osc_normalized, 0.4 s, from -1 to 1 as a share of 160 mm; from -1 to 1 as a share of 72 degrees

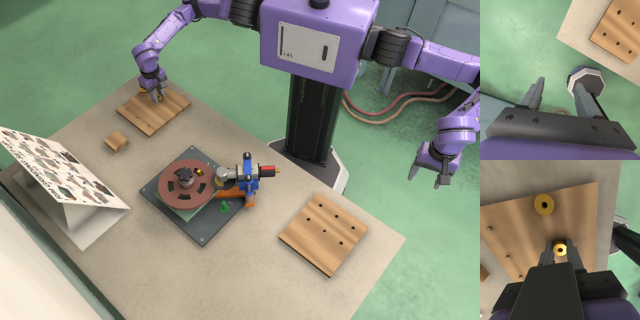R 309 -515 852, 0 0 -100, -96 27 0, 27. L 401 450 1022, 0 0 -100, 1 -100 0, 59. Base. Camera 1121 276 1965, -50 -28 -82, -43 90 -4

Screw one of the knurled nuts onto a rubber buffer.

[0.140, 0.345, 0.240, 0.000, -0.001, 0.189, 1.00, 0.000, 0.000, 0.000, 0.000, 0.000, 0.000, -0.26, 0.000, 0.000, 0.000]
